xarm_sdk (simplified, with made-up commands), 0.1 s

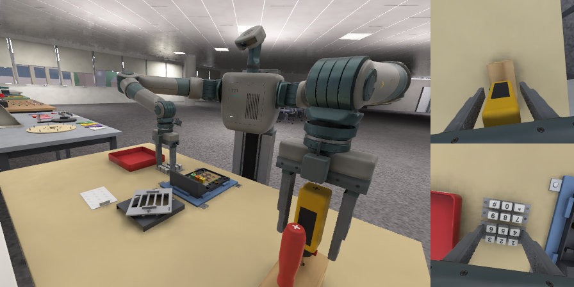R 467 -224 17, 0 0 -100, 19 98 0, 82. L 761 364 131, 0 0 -100, 25 97 0, 77. Base. Camera 1103 351 376, -85 -44 -27, -47 88 5
right.set_servo_cartesian([467.2, -223.5, 17.3, -179.8, 0.2, 168.8])
right.set_gripper_position(547)
left.set_servo_cartesian([760.8, 364.4, 130.9, -180.0, -0.1, 165.6])
left.set_gripper_position(510)
base.move(0.0, 0.0, 0.0)

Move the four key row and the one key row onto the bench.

right.set_servo_cartesian([466.9, -223.2, 16.5, -179.8, 0.2, 168.8])
right.set_gripper_position(546)
left.set_servo_cartesian([761.0, 364.2, 131.1, -179.9, -0.1, 165.6])
